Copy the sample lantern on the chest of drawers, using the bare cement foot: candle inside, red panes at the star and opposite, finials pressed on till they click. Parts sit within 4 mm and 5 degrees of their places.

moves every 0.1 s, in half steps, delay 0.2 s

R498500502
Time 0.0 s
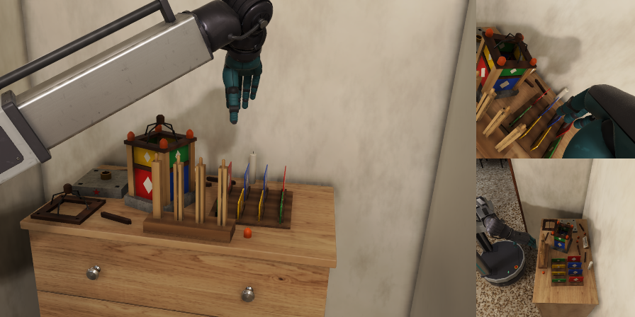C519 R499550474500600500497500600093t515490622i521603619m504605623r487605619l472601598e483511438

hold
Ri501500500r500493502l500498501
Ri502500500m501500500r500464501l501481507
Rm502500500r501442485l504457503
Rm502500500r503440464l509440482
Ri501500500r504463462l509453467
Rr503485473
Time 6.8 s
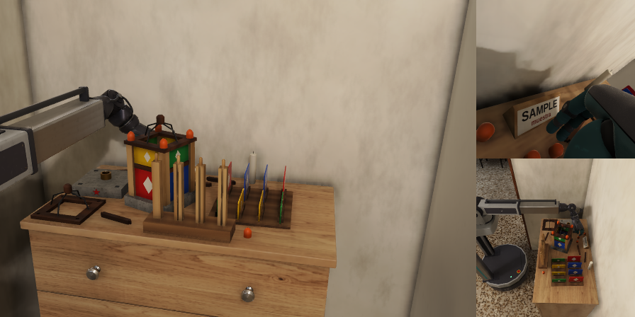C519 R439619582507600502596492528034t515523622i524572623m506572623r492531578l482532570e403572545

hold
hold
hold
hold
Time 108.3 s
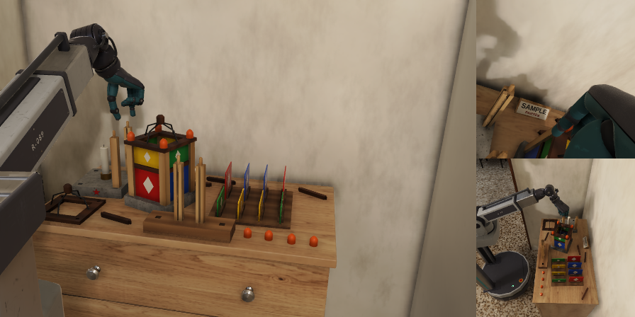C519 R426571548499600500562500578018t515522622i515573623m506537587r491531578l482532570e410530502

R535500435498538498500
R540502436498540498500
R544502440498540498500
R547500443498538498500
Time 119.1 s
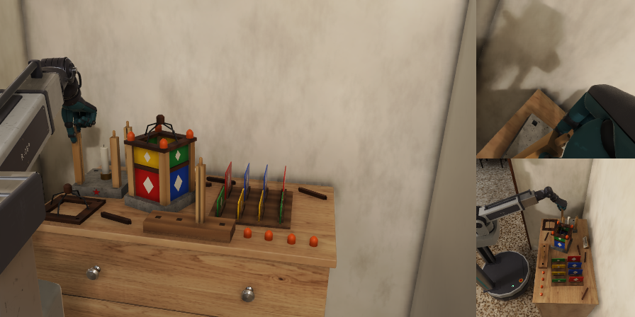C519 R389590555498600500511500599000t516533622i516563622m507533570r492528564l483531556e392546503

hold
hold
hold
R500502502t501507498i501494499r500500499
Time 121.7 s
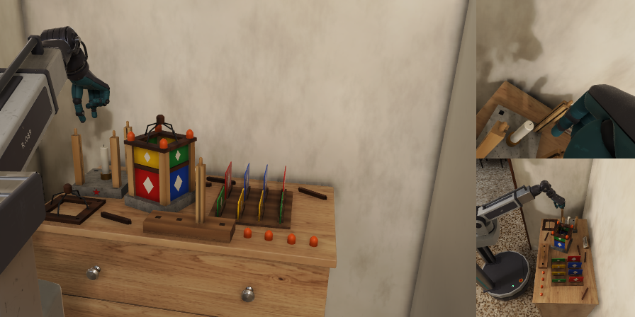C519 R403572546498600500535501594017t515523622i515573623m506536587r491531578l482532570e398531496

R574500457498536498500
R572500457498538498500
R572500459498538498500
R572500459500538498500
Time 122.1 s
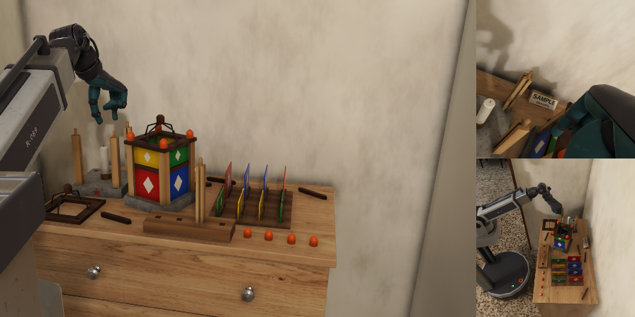C519 R417571538498600500556501583017t515523622i515573623m506536587r491531578l482532570e405531490

R572500459500536498500
R572502459498536498500
R574502459498538498500
R572500459498538498500
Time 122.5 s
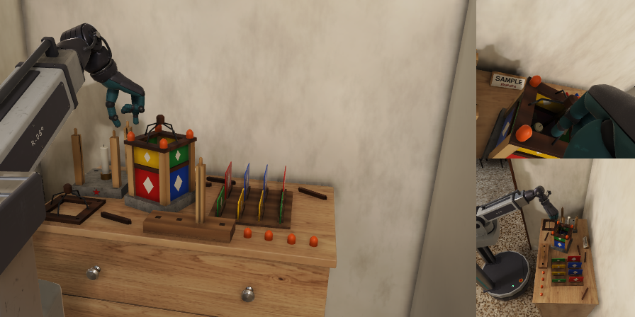C519 R432571529498600500577501564017t515523622i515573623m506536587r491531578l482532570e412531485

R572500457498538498500
R572502459498538498500
R572502459498536498500
R572504459498536498500
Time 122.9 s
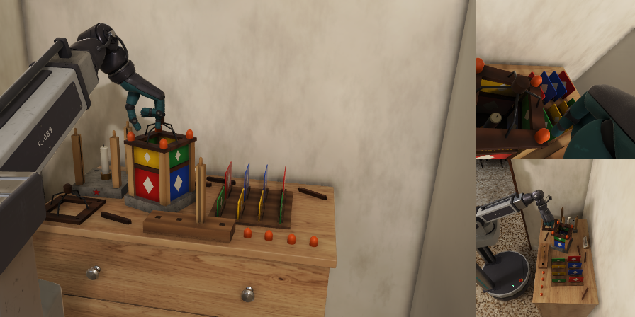C519 R449571519498600500592501538017t515523622i515573623m506536587r491531578l482532570e420531482

R572504459498538498500
R572508459498538498500
R572512459498536498500
R570518459498534498500
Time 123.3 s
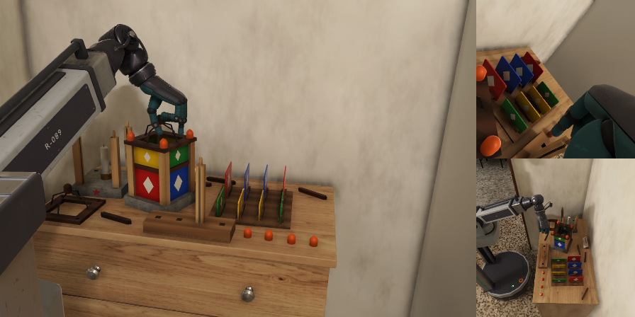C519 R464571509499600500599501512017t515523622i515573623m506536587r491531578l482532570e430531481

R563526463498534498500
R545532476500524498500
R523534490500512498500
R508522497
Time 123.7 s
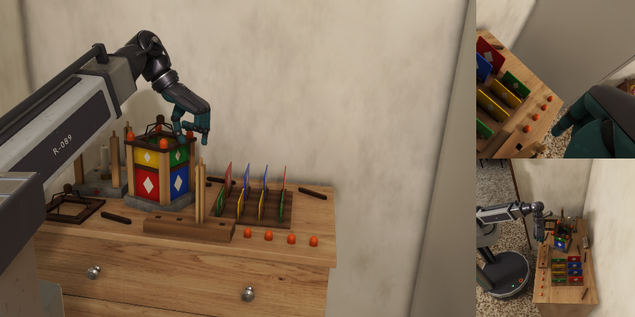C519 R478575501499600499599501487017t515523622i515573623m506536587r491531578l482532570e441534480

hold
R500502502
hold
hold
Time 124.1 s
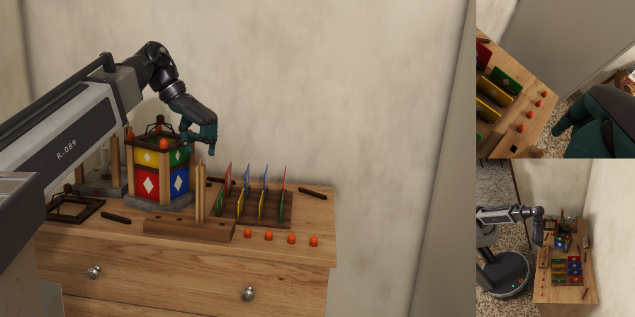C519 R481579499499600499598500481017t515523622i515573623m506536587r491531578l482532570e443538480

hold
hold
R498500502
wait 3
R500516502t500503500i500494500
R500532502t499505500i500493500
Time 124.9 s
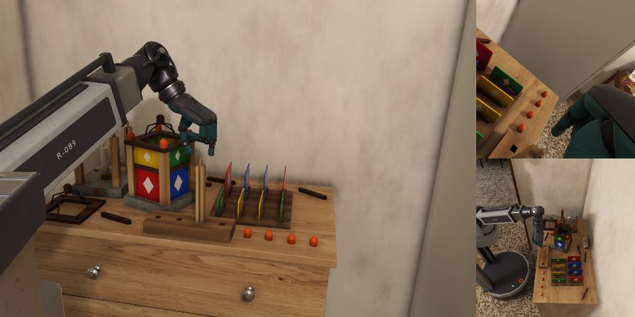C519 R481579499500600499598500481017t515523622i515573623m506536587r491531578l482532570e443538480

R500542502i500493499
R500544502t500504500i501494499
R500540502t500504500
R500534502t500504500i500501500
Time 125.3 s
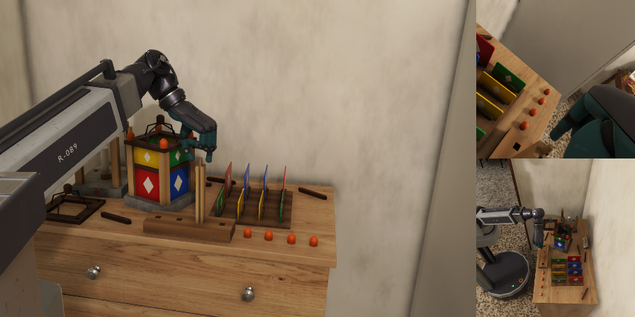C519 R481585499499600499598500481010t515527622i515566623m506536587r491531578l482532570e442542479

R500518502t500505500
R500506502t500505500
Rt500501500
Rt500501499i500504500
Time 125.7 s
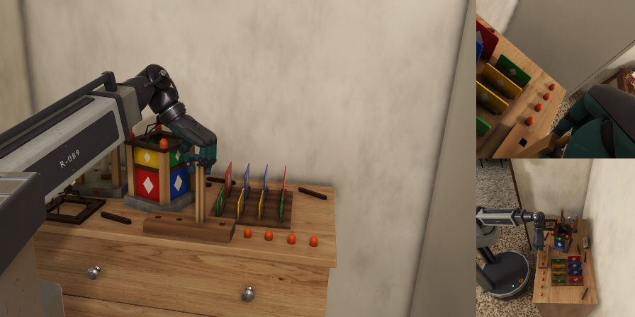C519 R481592499500600499598500481005t515531622i516565622m506536587r491531578l482532570e442548479

Rt500506498i500499500m500500498r500500498l501500499
Rt501510497i501495499m501498496r500499496l501499496
Rm501498496r500499496l502499496
Rt501506498i501493499m500498496r500499496l502499496
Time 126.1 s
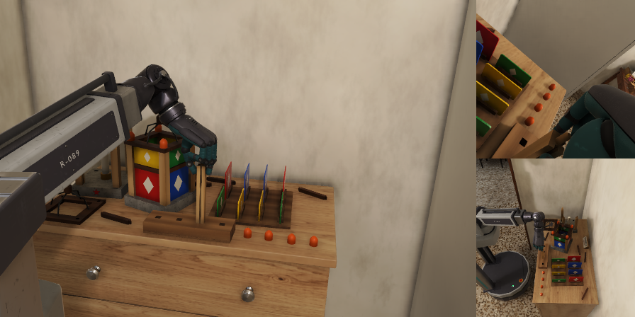C519 R481592499500600499598500481004t515533622i516567622m506536587r491531578l482532570e442548479

Rm500498496r500499496l502500496
Rm500498496r500499496l501499496
Rt500507498m500499496r500499496l501499496
Rm500499496r500499496l500499496
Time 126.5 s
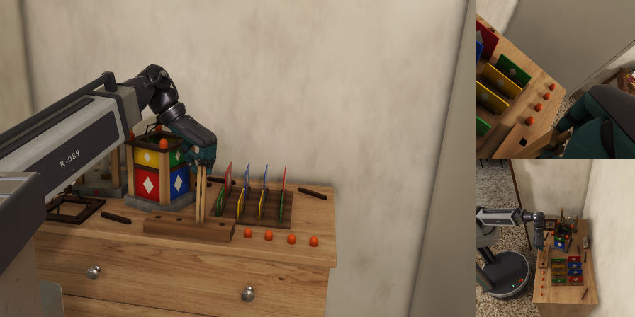C519 R481592499500600499598500481000t515536621i516567623m507534582r492530574l483531565e442548479

Rm500499496r500499496
Rt501507498i500493499m500499496r500499496l500500498
Rm500499496r500500496
hold
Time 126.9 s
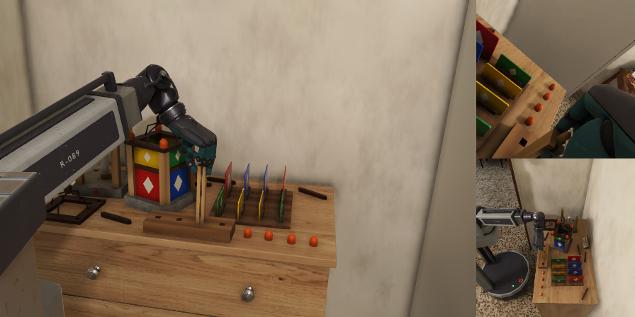C519 R481592499500600499598500481000t515536621i516566623m507532576r492529569l484530559e442548479

Rt501509497i501491498m500500497r500500497l500501499
R500500502r500500497
R500484502m500501498r500500497
R501466504t501510497m500501498
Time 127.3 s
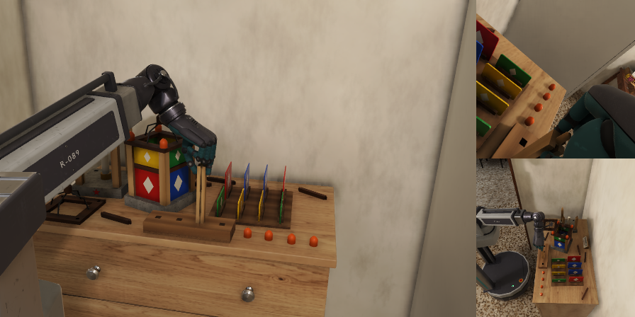C519 R481592499500600499598500481000t515535622i515566623m507531572r492529566l483530557e442548479

R502454512500498500500
R504450526500494500500
R510460557500486500500
R514472591500478502500
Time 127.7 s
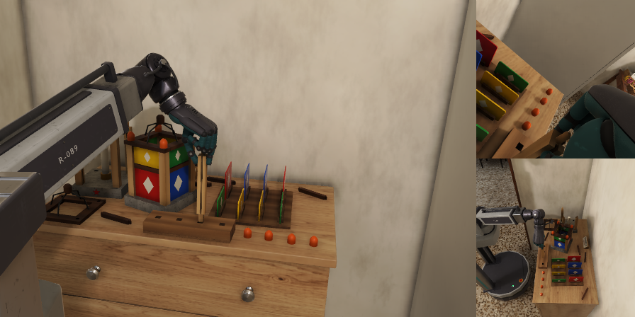C519 R481584500499600499598500483000t515536622i515566622m507533570r492528564l483531556e443543480

R515482609500474502500i501490498
R514488613502470502500t502511496i502488498
R508492614504468499500
R503492613504468499500
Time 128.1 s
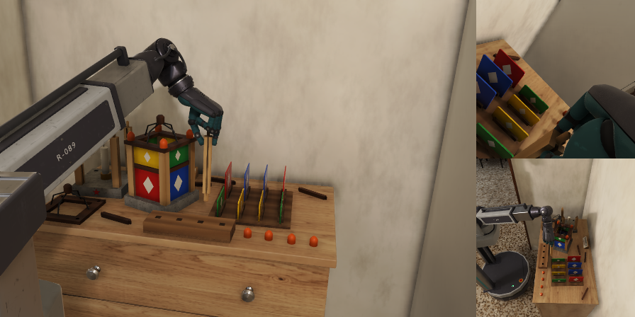C519 R484578519498600499600502498000t515536622i515566622m507533570r492528564l483531556e446536492

R495492612504466499500t501512496
R487494614504464497500
R472496610504462497500
R457498605504462497500
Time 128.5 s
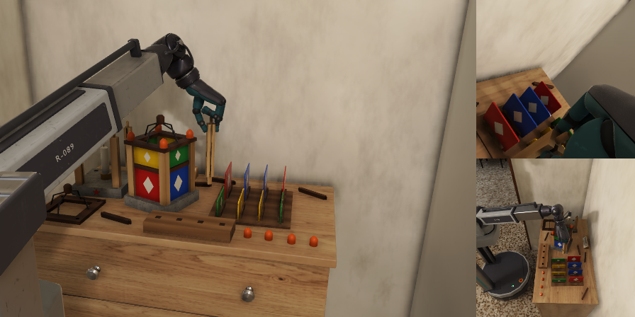C519 R484576542499600500597502523000t515536622i516566623m507533570r492528564l483531556e449534509

R441500595504462499500
R428502588504464499500
R418504579504466499500
R411504572502466500500
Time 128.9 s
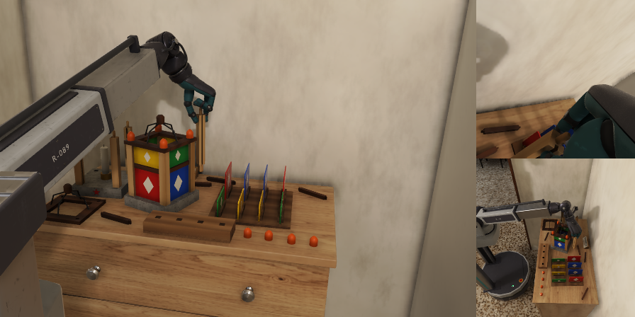C519 R474576564500600501588500548000t515536622i516566623m507533570r492529564l483531556e445533523

R406504565502466500500
R403504559502466500500
R398504554504466499500
R397504548502468500500
